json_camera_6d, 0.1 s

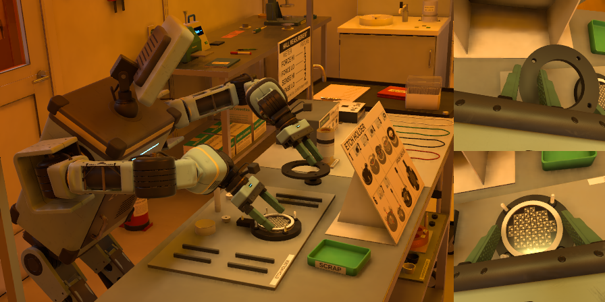R 130 182 1789, 75 66 -3, -34 34 -88, 99. L 259 25 1929, 59 79 -19, -62 29 -73, 27. Base. Camera 832, -5 -94 -34
{"right": {"position": [0.130, 0.182, 1.789], "rotation": [0.573, -0.668, -0.474, -0.336, 0.336, -0.880], "gripper": 0.099}, "left": {"position": [0.259, 0.025, 1.929], "rotation": [0.520, -0.544, -0.659, -0.622, 0.287, -0.728], "gripper": 0.027}, "base": [0.000, 0.000, 0.000]}

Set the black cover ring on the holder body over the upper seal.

{"right": {"position": [0.130, 0.182, 1.788], "rotation": [0.573, -0.668, -0.474, -0.336, 0.336, -0.880], "gripper": 0.110}, "left": {"position": [0.259, 0.025, 1.929], "rotation": [0.521, -0.545, -0.658, -0.622, 0.285, -0.729], "gripper": 0.022}, "base": [0.000, 0.000, 0.000]}
